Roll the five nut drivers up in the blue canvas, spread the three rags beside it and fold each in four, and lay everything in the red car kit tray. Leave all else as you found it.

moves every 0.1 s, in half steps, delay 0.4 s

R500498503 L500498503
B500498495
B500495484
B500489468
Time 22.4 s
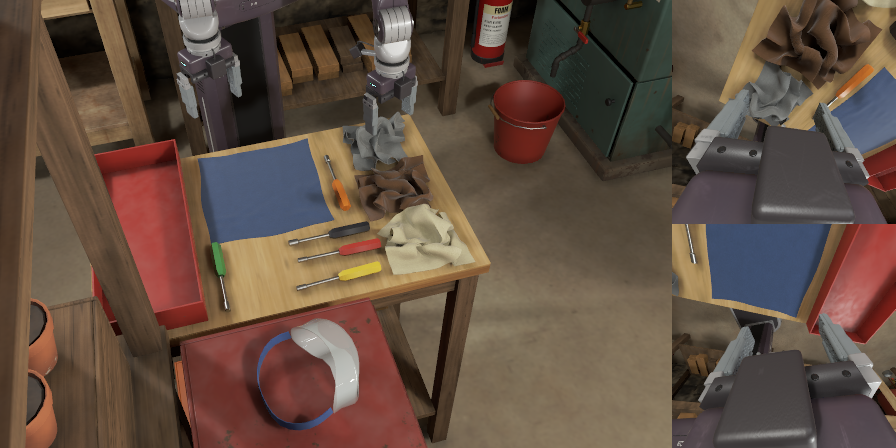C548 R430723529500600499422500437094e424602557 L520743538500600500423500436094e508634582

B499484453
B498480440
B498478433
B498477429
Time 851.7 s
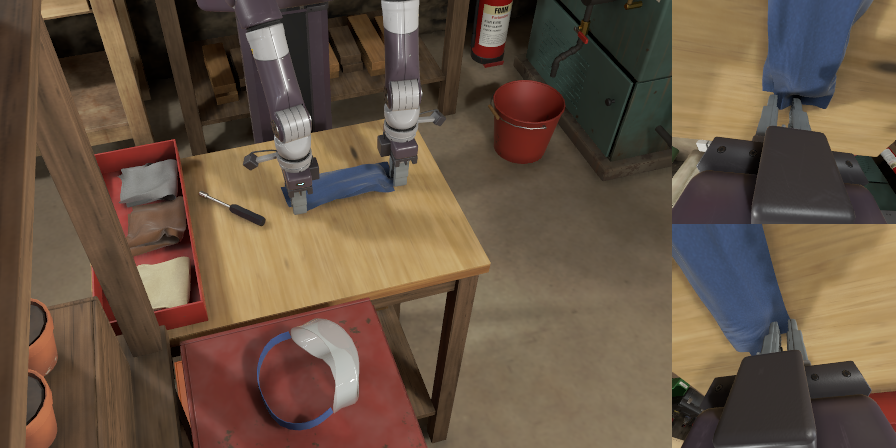C548 R471772501500600500524500403013e452662543 L525772524500600500477500597020e521654556

R499504504498500499497 L500504503500500500496
L499504504
R499502502500500500505
hold
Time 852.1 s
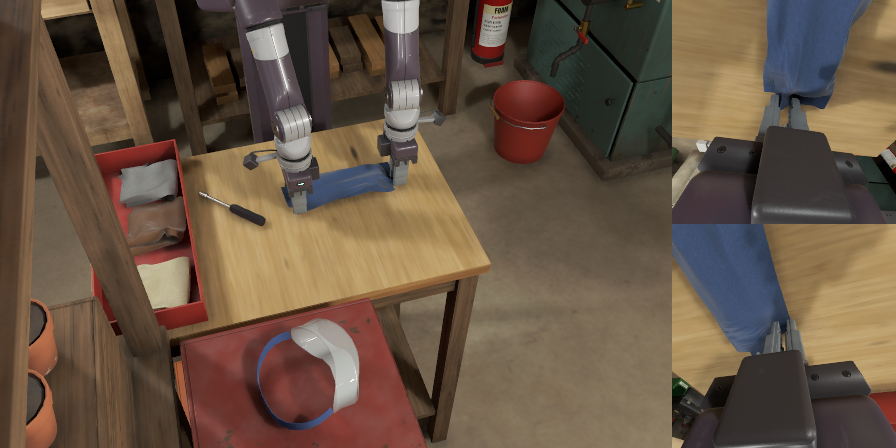C548 R471772501499600500524500403010e452662543 L525772524500600500477500597016e521654556

hold
R499504504 L499502504
R499504504500500500497 L499502504501500498497
hold
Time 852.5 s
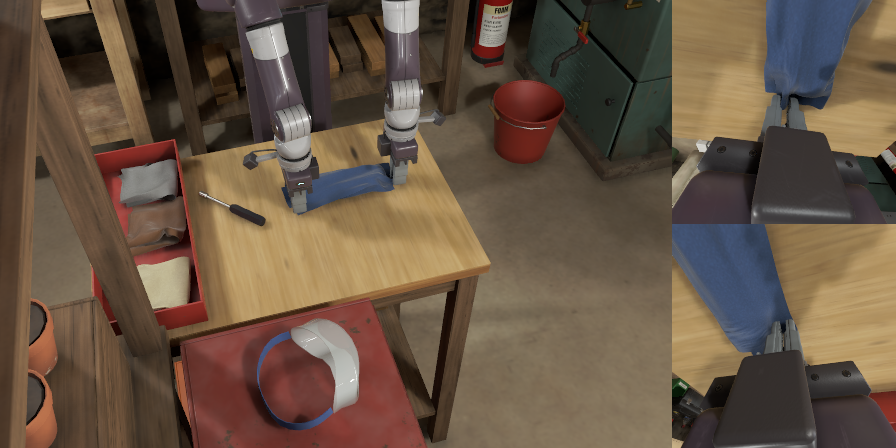C548 R471772501500600500524500403007e452662543 L525772524499600500477500597012e521654557

R499502502498500499508 L500504503
L500504503500500500497
R499502502500500500497
L499504504500500500503
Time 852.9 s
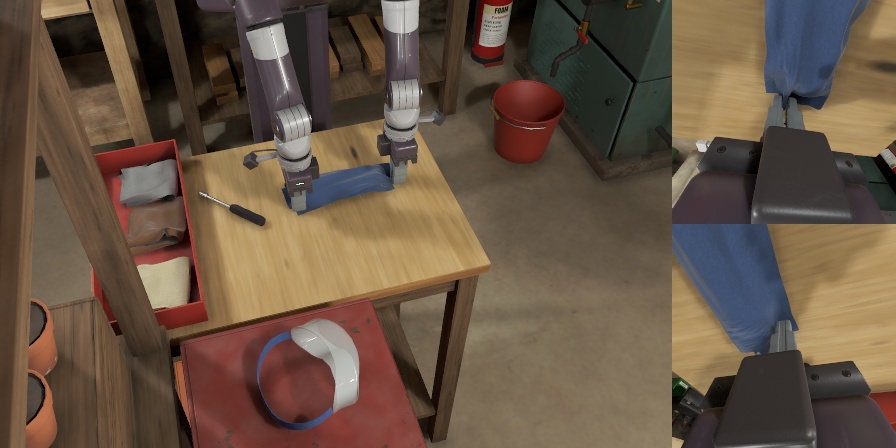C548 R471772502499600500524500403000e452662543 L525772524500600500477500597008e521654556

R499502502500500500508
L500502503
hold
R500504503500500500497 L500504503
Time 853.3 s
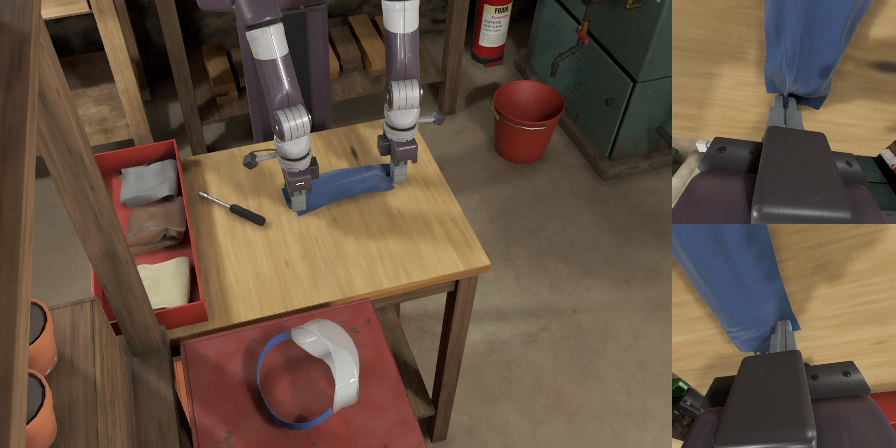C548 R470772502500600500524500403000e452662543 L525772524500600500477500597007e521654557

hold
R499502502500500500508
hold
hold
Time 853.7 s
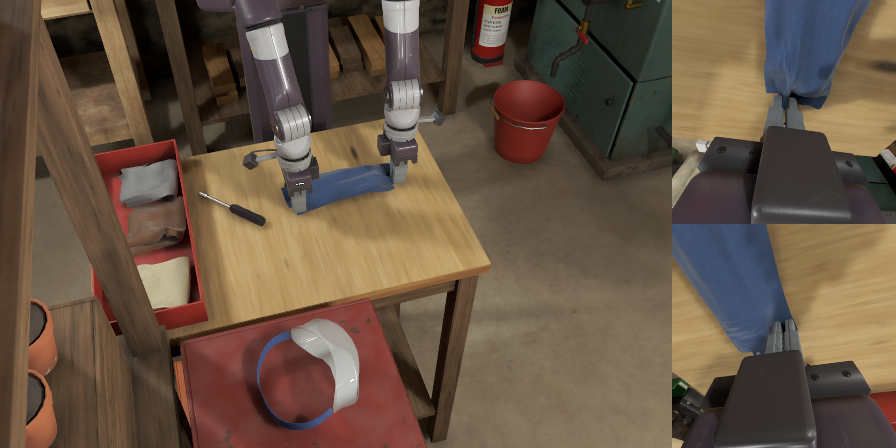C548 R471772502500600500524500403006e452662543 L525772524499600500477500597008e521654557

R499502504500500500497
L500502503
hold
R500504503500500500509
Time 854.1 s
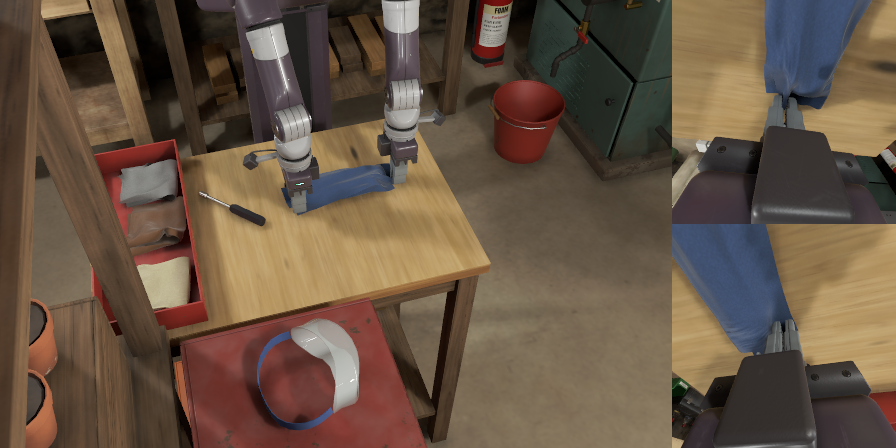C548 R471772502499600500524500403006e452662543 L525772524499600500477500597008e521654557

L500504503
hold
R499502502498500499497 L500504503501500498497
L499504504
R499504504
R500504503500500500506
L499502504
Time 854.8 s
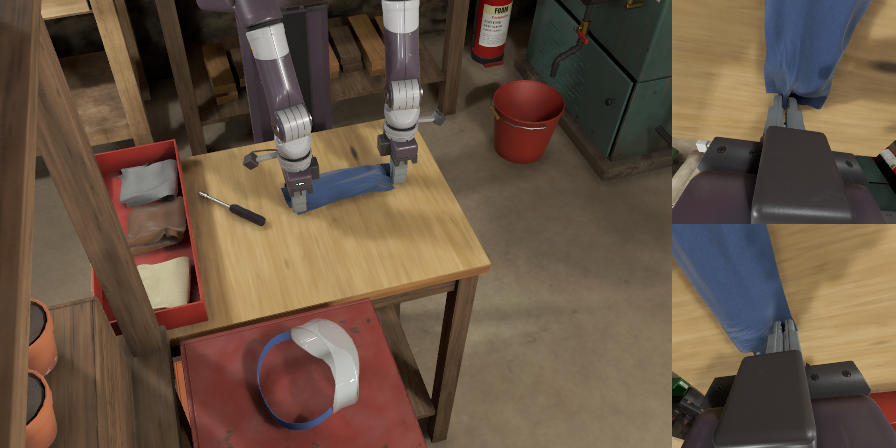C548 R471772502499600500524500403005e452662543 L525772524500600500477500597008e521654557

L499502504500500500500
R497502503500500500497
L499504504
hold
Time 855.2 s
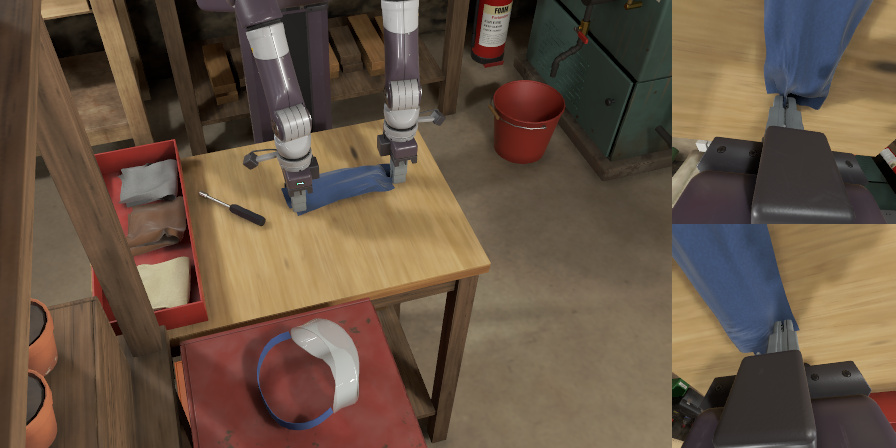C548 R471772502500600500524500403002e452662543 L525772524500600500477500597006e521654556

hold
hold
R500504503
hold
hold
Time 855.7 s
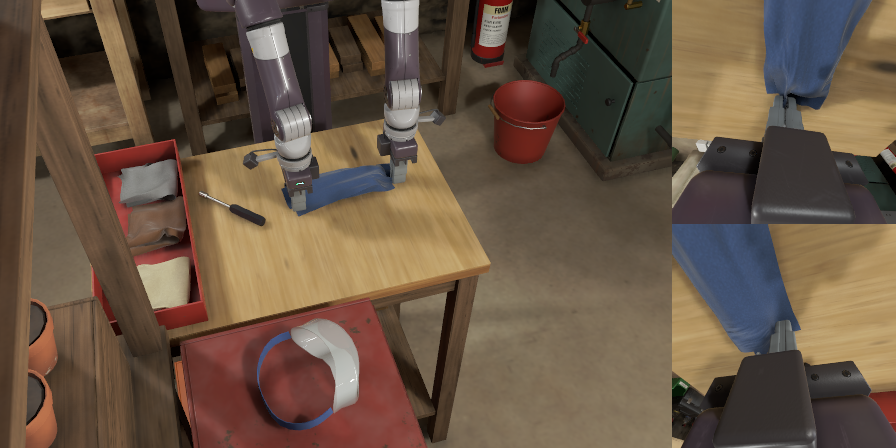C548 R471772502499600500524500403000e452662543 L525772524500600500477500597006e521654557

hold
R498496506 L499496504
R497488510 L498490506
R497476513 L498480506
R496468515 L496472507
R494468516 L495472509
R496470515 L496472507
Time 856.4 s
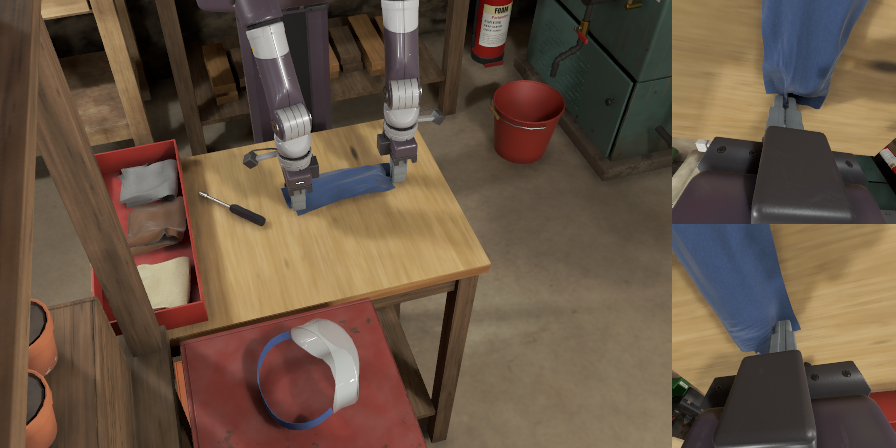C548 R470772502499600500524500403000e452661543 L525772525500600500477500597006e521654557

R498476512 L498478506
R498482509 L497484503
L499492502
L499496502
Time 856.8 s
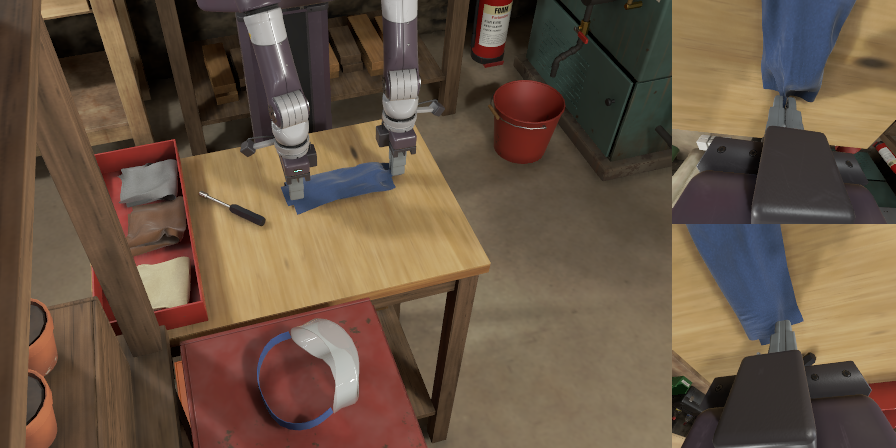C548 R470766505500600499524500403000e451655544 L524767526500600500477500597006e520649558

R499498502
hold
R499498502500500500510 L500498503
R496494502500500500507 L499490504498500499500
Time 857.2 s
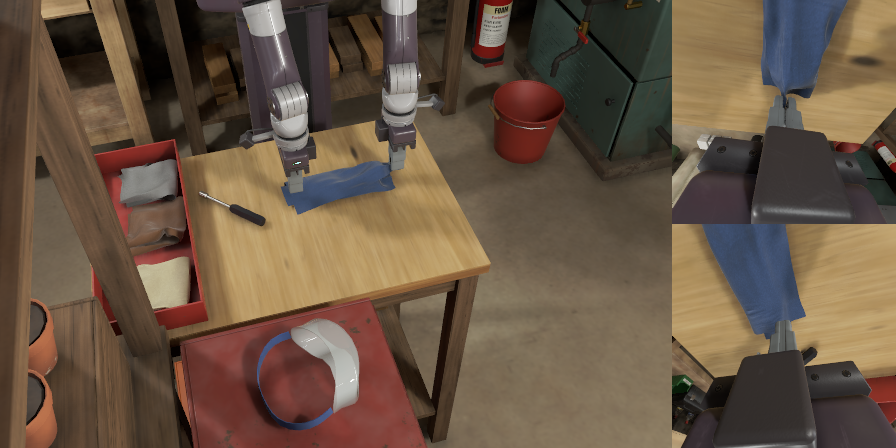C548 R469763506500600500524500403000e451651545 L524764526500600500477500597006e520645558

R492490501501500498510 L498482509
R487486500 L497474513497500500500
R484484500498500499511 L496470517496500499500
R483482499 L494470519496500499500
R480482499500500500505 L495472522496500499500
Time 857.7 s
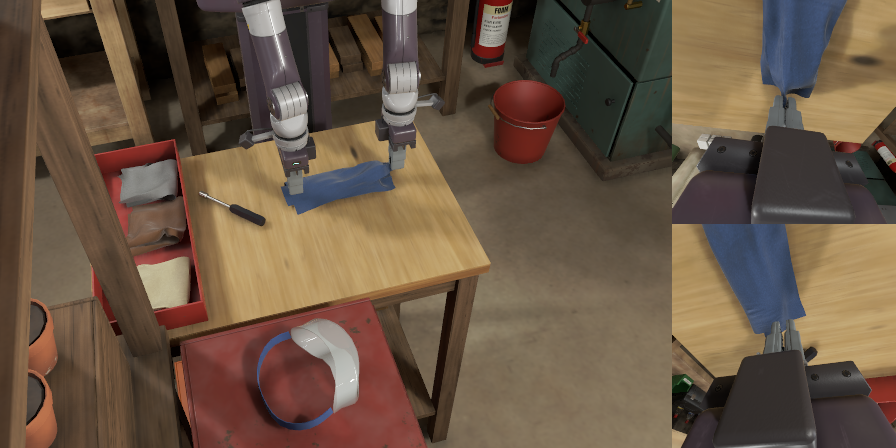C548 R469762506499600500524500403004e451650545 L524764526500600500477500597006e520645559

R480482499 L495478522496500499504
R483484499500500500505 L495482522494500498500
R482486500 L494488526494500498504
R480486502500500500505 L494492532491500498504
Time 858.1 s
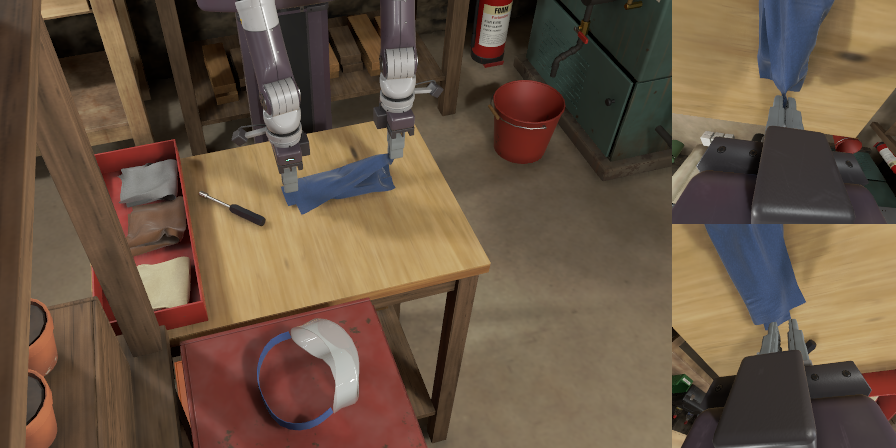C548 R466759506501600499524499403015e449647545 L523758529501600497477503597006e519638561

R479486503 L492494538490500497500
R477488502500500500505 L491496539490500497500
R476490506 L489496541490500497500
R479488506500500500505 L489496541491500498500
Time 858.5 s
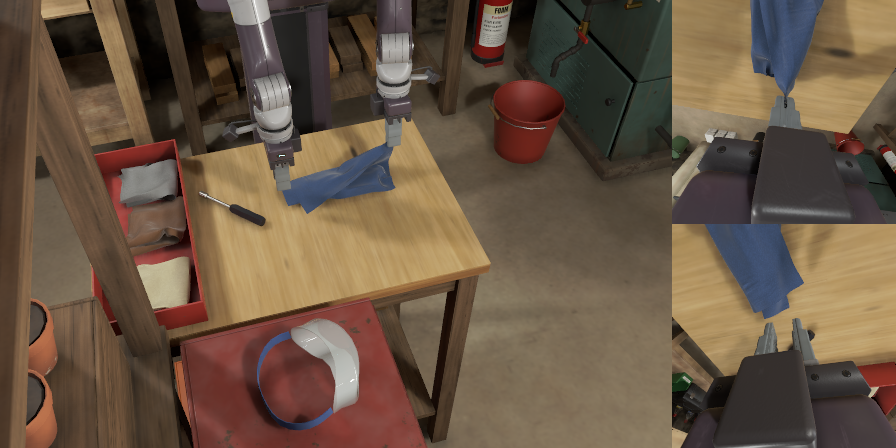C548 R462756505501600500524500403025e446644545 L522754534502600492477508597002e518632564

R483490504 L492498538493500499500
R487494502 L494500529494500500500
L499502517
hold
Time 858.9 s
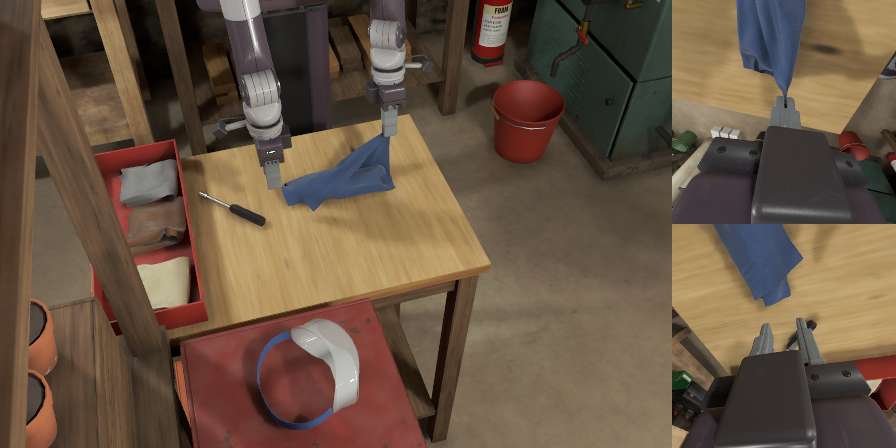C548 R457754505501600500524500403035e443641545 L520753541504599484477516596002e516631574

L499500504
L497498503498500499500
hold
L500498503
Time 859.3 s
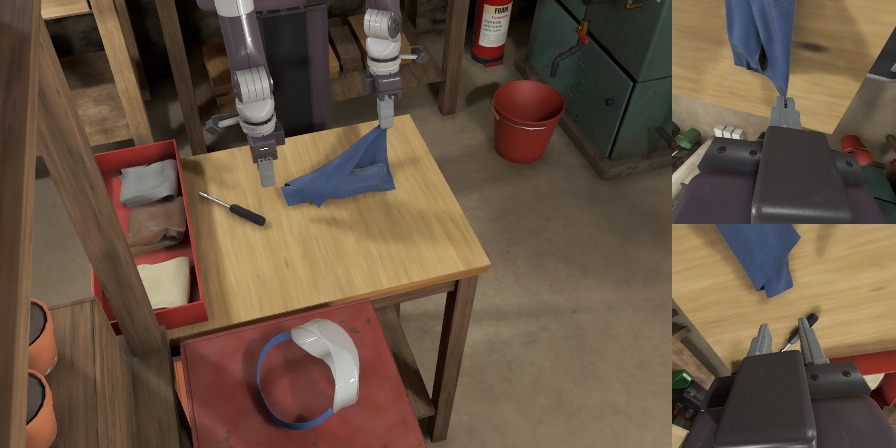C548 R455753506501600500524500403040e441640546 L519753547504598480477520595002e514632584

hold
hold
hold
hold
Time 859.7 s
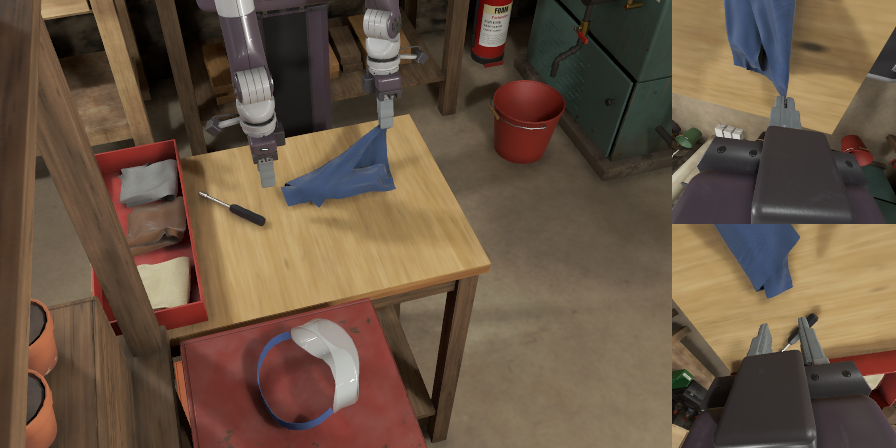C548 R455753506501600500524500403040e441640546 L519753547505598480477521595002e514633585

Re499502502 Le499496489
hold
Re499502502 Le500498487
hold
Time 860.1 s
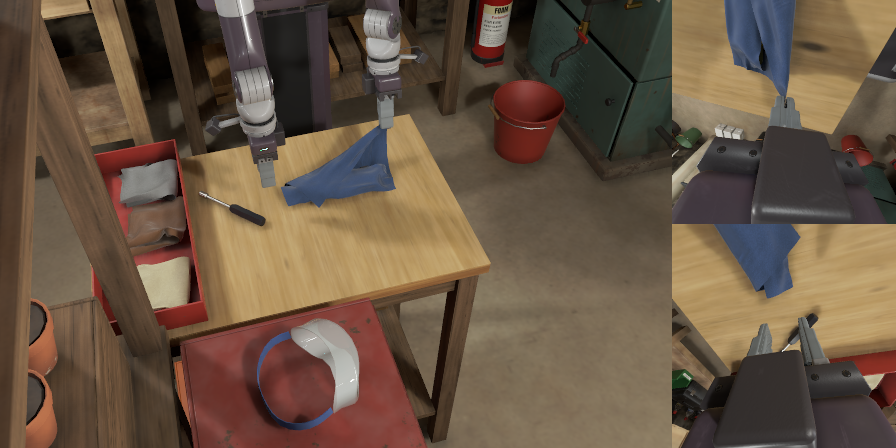C548 R455753506501600500524500403040e441640546 L519753547505598480477521595002e514633585

hold
hold
hold
Le501496483
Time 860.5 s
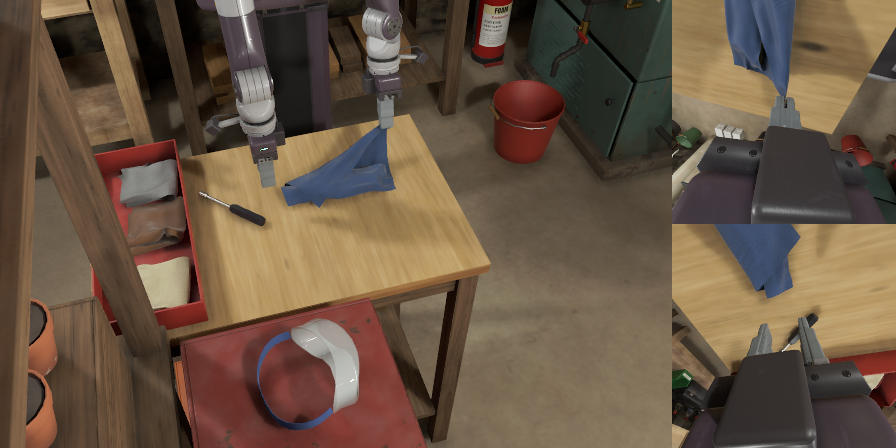C548 R455753506501600500524500403040e441640546 L519753547505598480477521595002e514632583

Le501494480
Le501494477
Le502492473
Le502490470
Le503490463
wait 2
R506498505 L496504507498500499500e498506506
R514498509 L494510513496500499500
R521498515 L490518521493500499500
R529496519 L487520525493500499500
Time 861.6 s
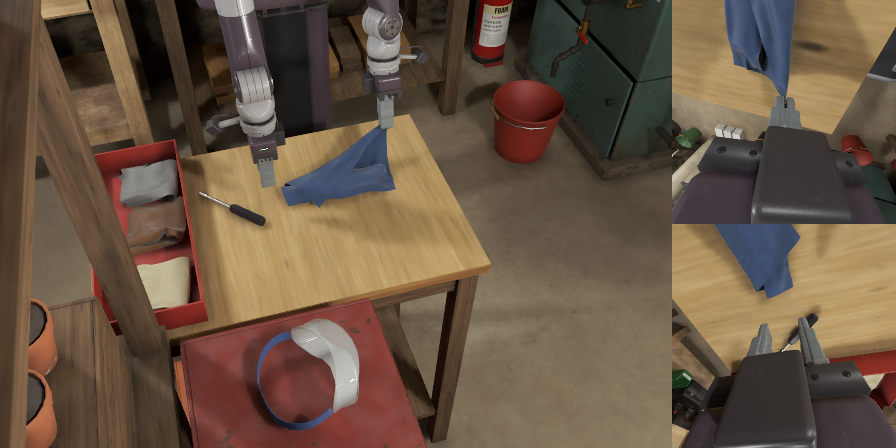C548 R455753506501600500524500403040e441640546 L519753547505598480477521595002e514632583

R533498520 L487524525493500499500
R533498517 L490526521494500498500
R535500517e525498505 L490528518494500498500e492498407
R537498521e517496496 L491528516493500499500e492498404
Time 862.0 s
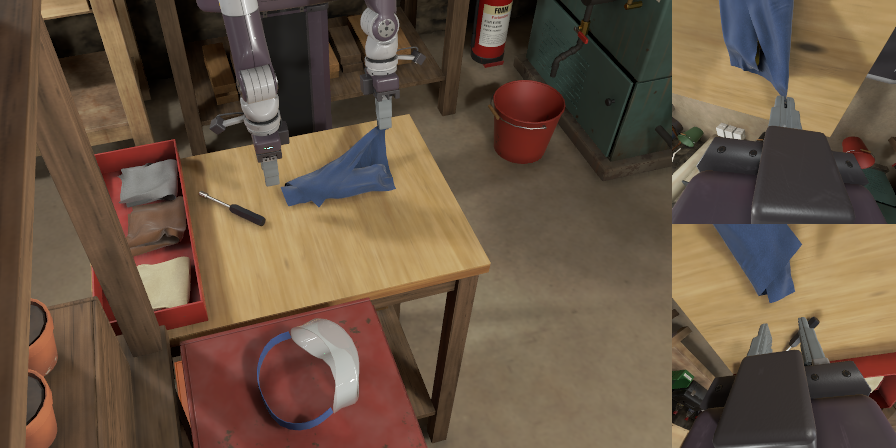C548 R457753507501600500524500403040e443640547 L518756549506597477478523595002e513635588

R541496519 L478542505488500505500
R542502522 L461556506485502511500
R535496517 L462540507
R525498516 L482522509495502506500
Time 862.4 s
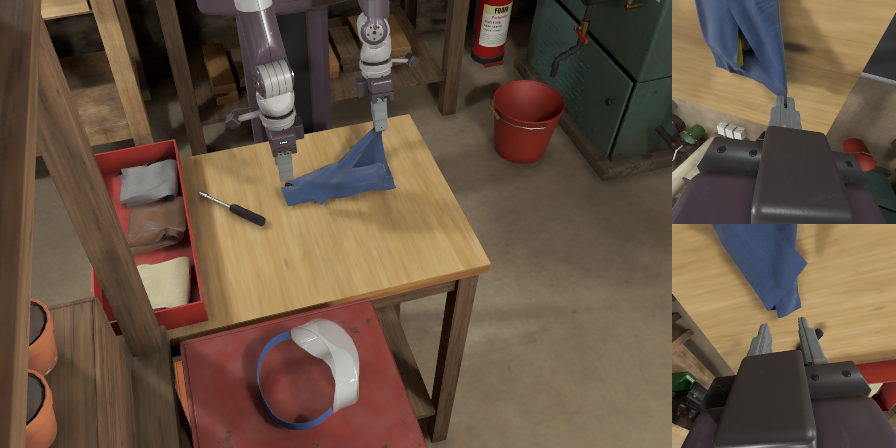C548 R465753511500600500524500403040e448640549 L517760554510597477478525594002e511639592

R517498511500500500500 L496510505
hold
L500500503
hold
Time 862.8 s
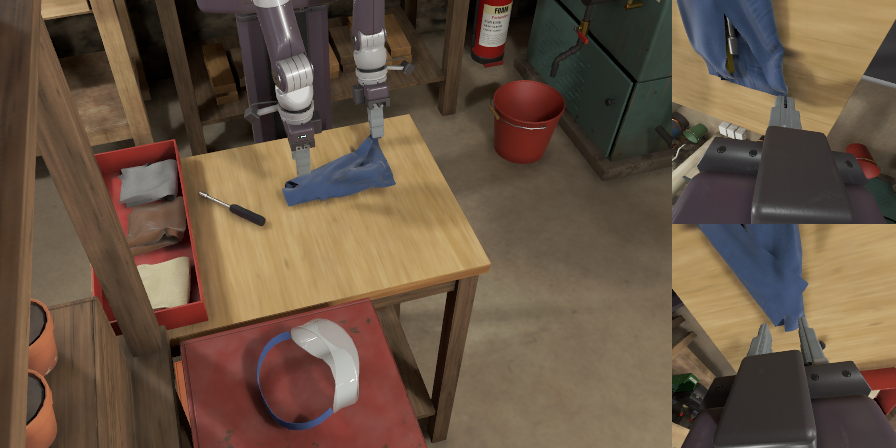C548 R473753515501600500524500403040e453639551 L514768555508595471478530593002e509644580

hold
hold
R499498502500506500500
R502498501500512500500
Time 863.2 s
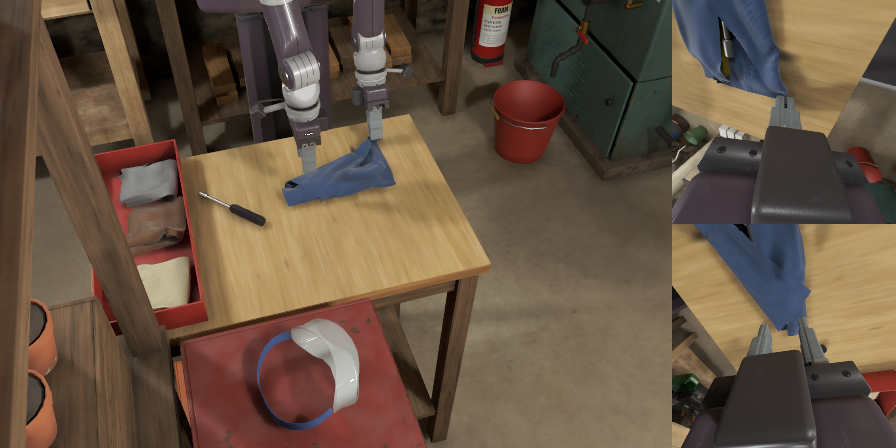C548 R476753516500600500524500403040e455640552 L514769556507595470478531593002e509646581

R503500500502516501500
R503502500502518501497
R503502500502522501500
R504500498502526501500
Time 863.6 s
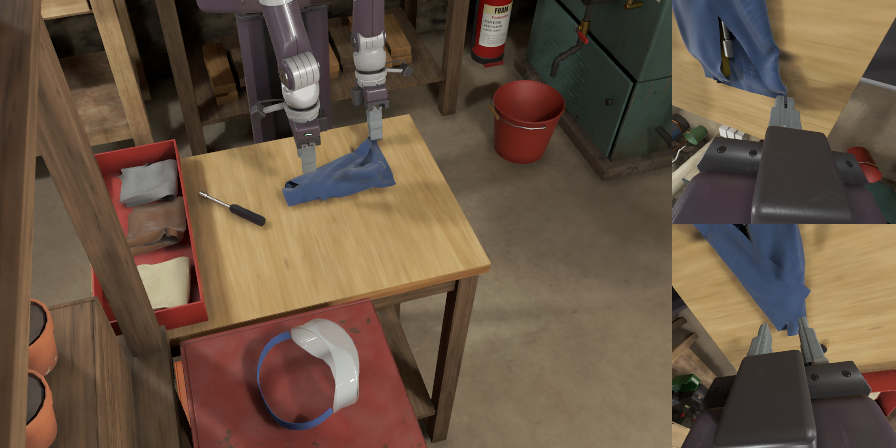C548 R476753516500600500522500402040e454640552 L514769556507595470478531593002e509646581

R504502498503526500500e504504495 Le501502511
R504502498503528500500
R504502498502530501500
R504502498502530501500
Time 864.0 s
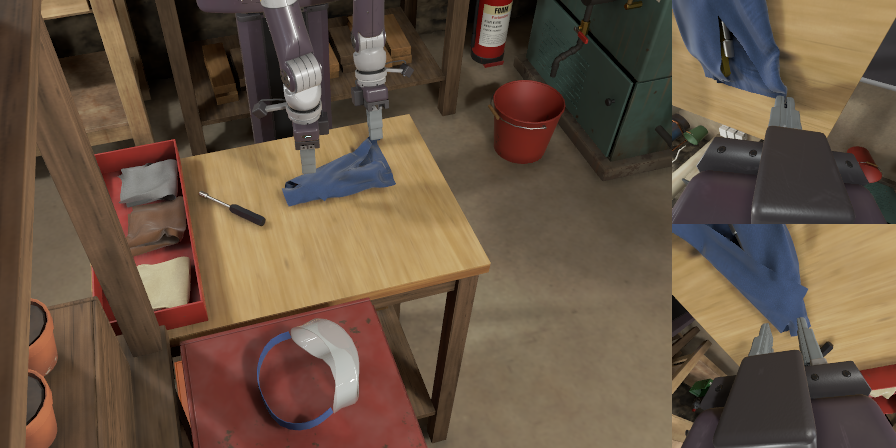C548 R476753515500600501508501400037e455641551 L514769556507595470478531593002e509646581

R506504500502532501500
R506504500502532501497
R504502498502530501500
R504502498500530503500
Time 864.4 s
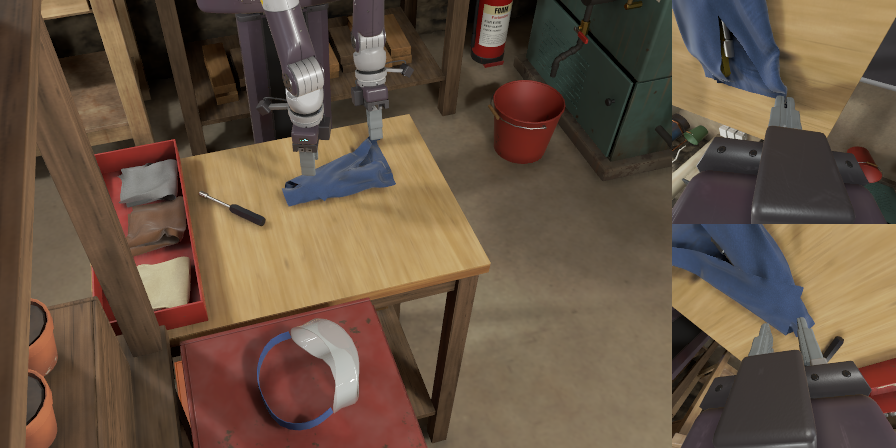C548 R477754515500600503487503401037e456642550 L514769556507595470478531593002e510646583

R504504498500528503500
R504504498502528501500
R503504500502528501500
R503504500502528501500
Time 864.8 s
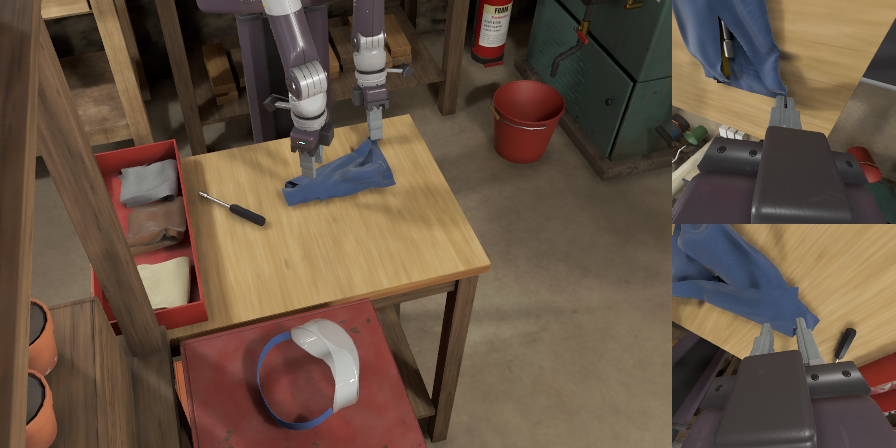C548 R479755514500600505464504407034e456644549 L514769556507595470478531593002e510646583

R503506500500530503500
R504506498500532503500
R504506498500532503500
R503508500500532503497
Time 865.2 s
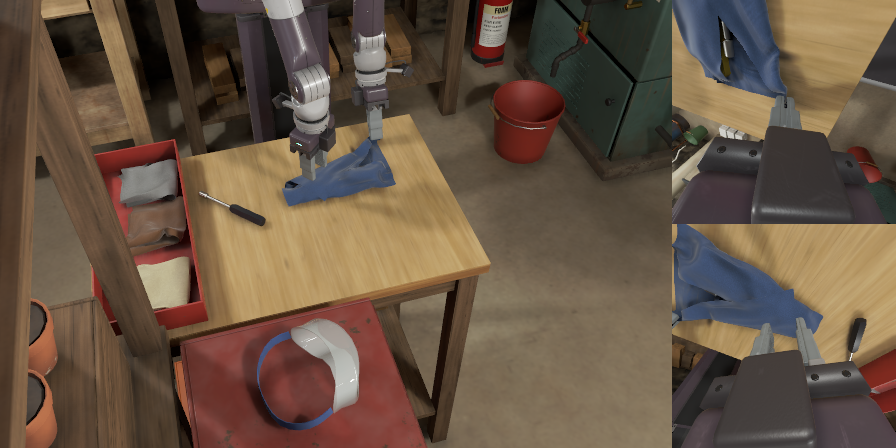C548 R480756513499600506445504417034e457646549 L514769556507595470478531593002e510646583

R503508500500532503497
R503508500502532501500
R503508500502532501500
R503508500500530503500
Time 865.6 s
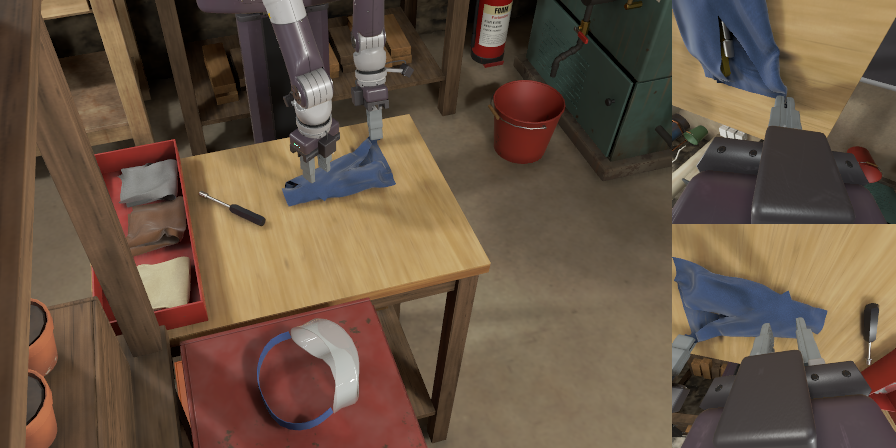C548 R481758513499600507427503432034e458648548 L514769556507595470478531593002e509646583

R503508500500528503500
R503506500499526502500
R502506501499522502500
R502506501500518503500
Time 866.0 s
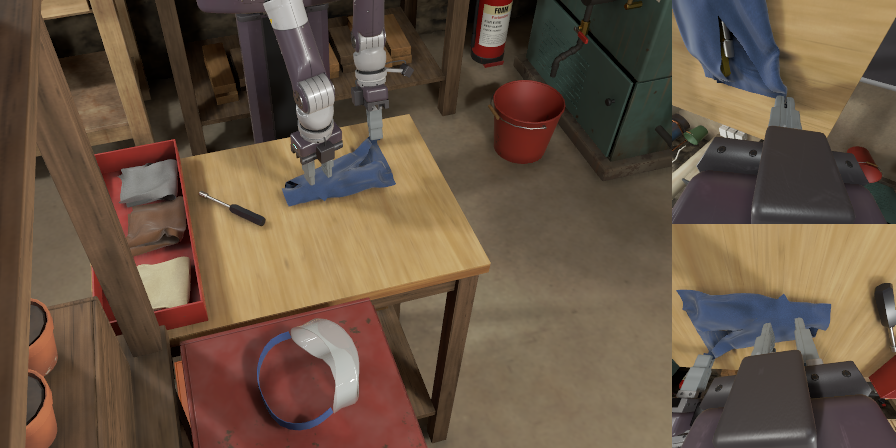C548 R481760512499600508413503451031e458651547 L514769556507595470478531593002e510646583

R502504501502514501500
R500500500500510500500
hold
hold
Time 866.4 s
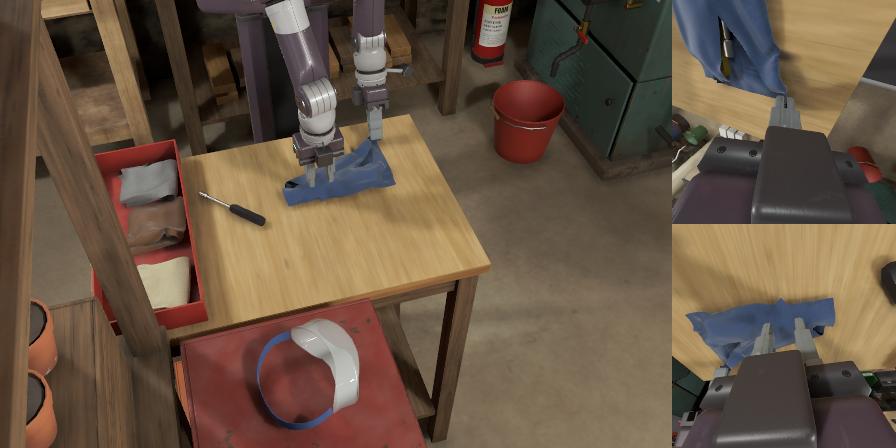C548 R482762512499600508405501469031e459653547 L514769556507595470478531593002e510646583

hold
R500500503
R500504503
R499506502
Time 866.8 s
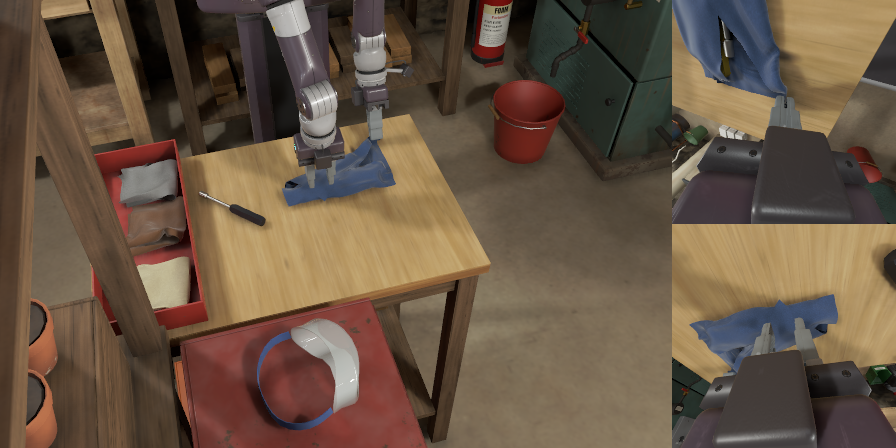C548 R482763512498600509403500477031e459654547 L514769556507595470478531593002e510646583

R499506502
R499508502
R499510502
R499510502
R499510502
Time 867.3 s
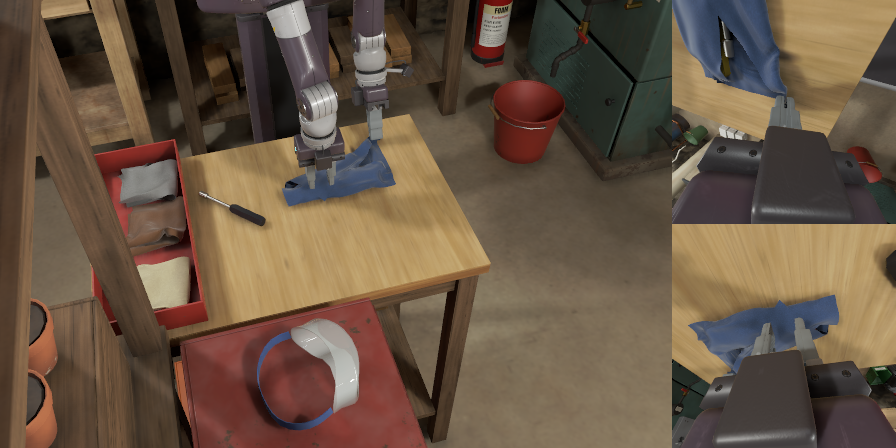C548 R483763512498600509403501477031e459655547 L514769556507595470478531593002e510646583

R499510502
R500510500
R500510503
R499498504
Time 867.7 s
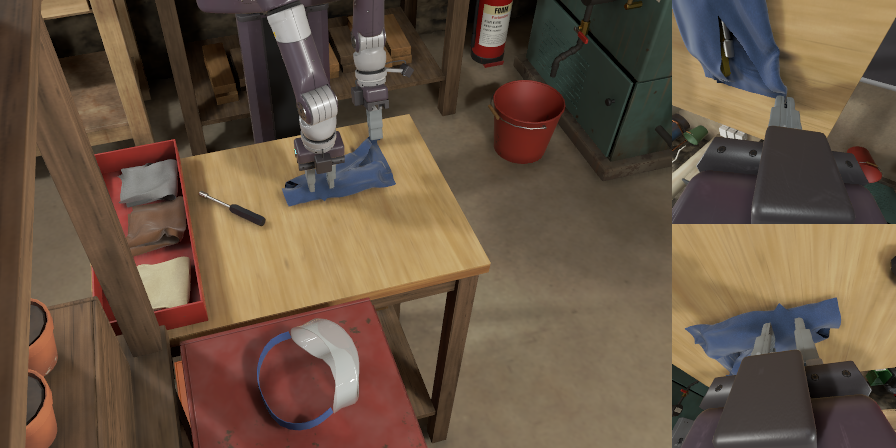C548 R482766512498600509403500477031e459657546 L514769556507595470478531593002e510646583

hold
hold
hold
hold
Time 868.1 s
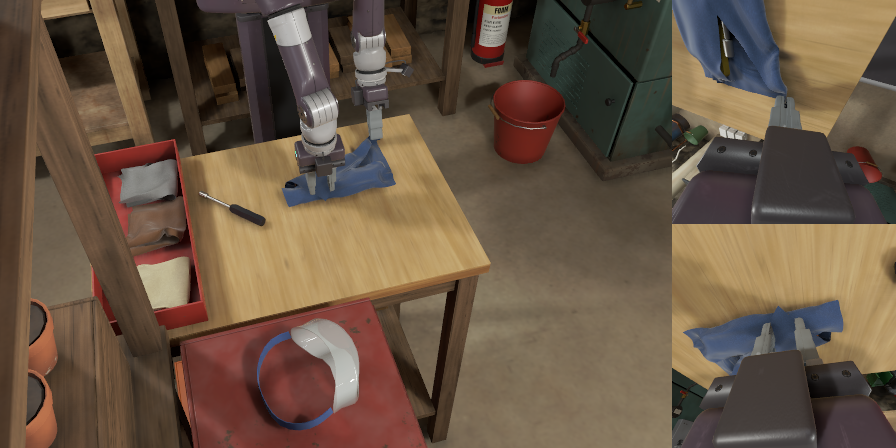C548 R483767512498600508403500477031e460658546 L514769556507595470478531593002e510646583

hold
hold
R499500502499500504500
R499500502498498512500
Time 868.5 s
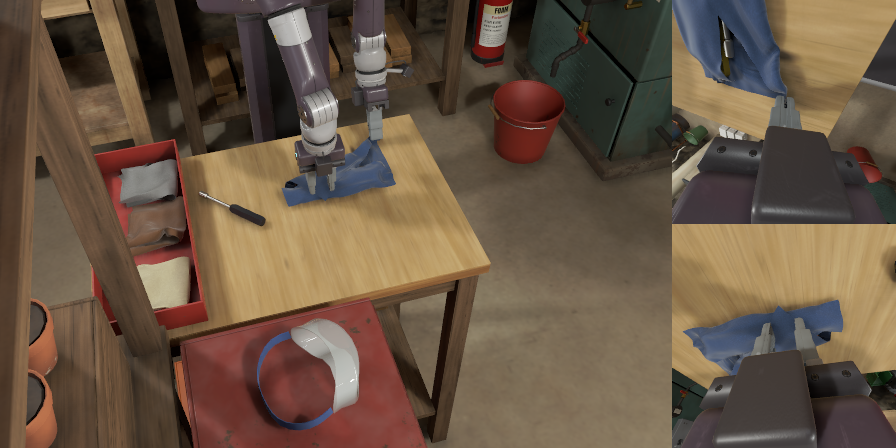C548 R483767512498600509403500477031e459658546 L514770556507595470478530593002e510646583

R500500503497498513500
R500500503
hold
R497500500
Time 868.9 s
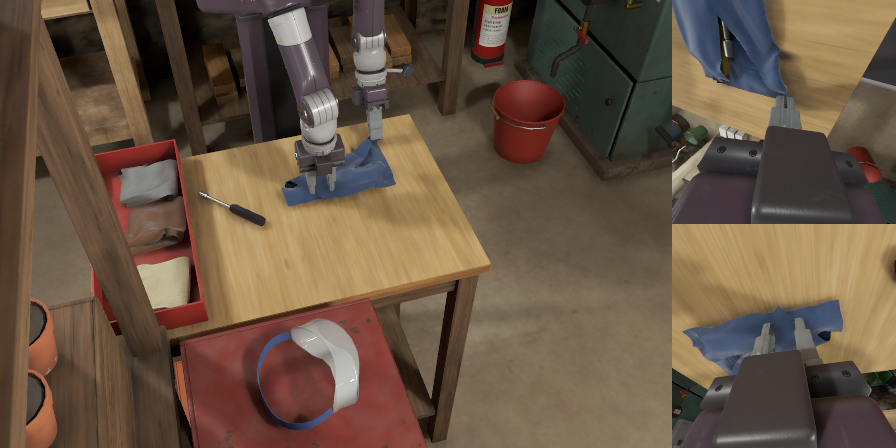C548 R482767512497600508403499477031e460658546 L514769556507595470478531593002e510646583

R499500502500500500496
hold
R502502501500500500495
R503502503
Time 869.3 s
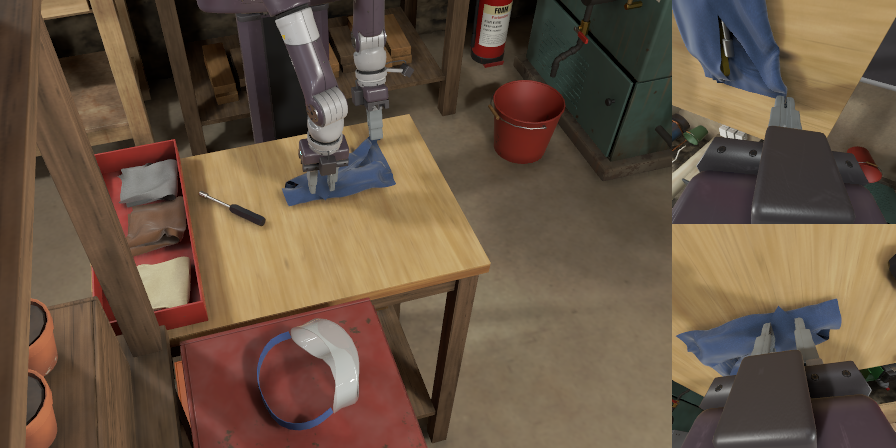C548 R483767512491599507403493476031e462659547 L514769556507595470478531593002e510646583

R502500504500500500496
hold
R500502503500500500495
R502502504
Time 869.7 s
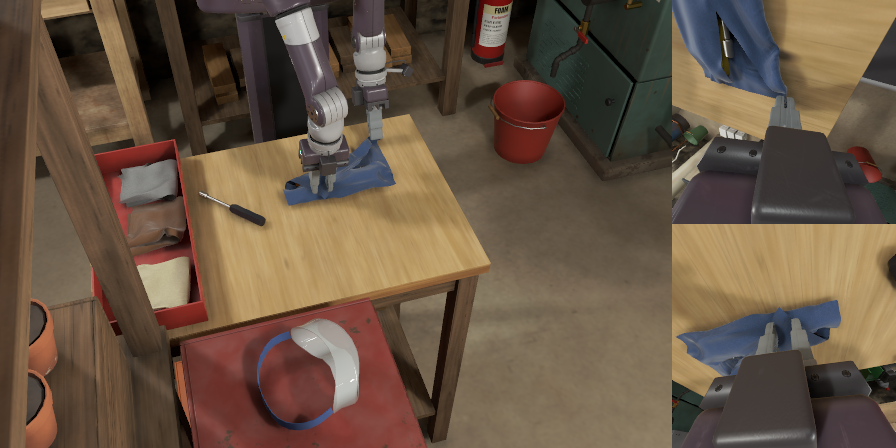C548 R483767512491599507403493476022e462660547 L514769556507595470478531593002e510646583

R502502504500500500496
hold
R500500503500500500497
R502502504
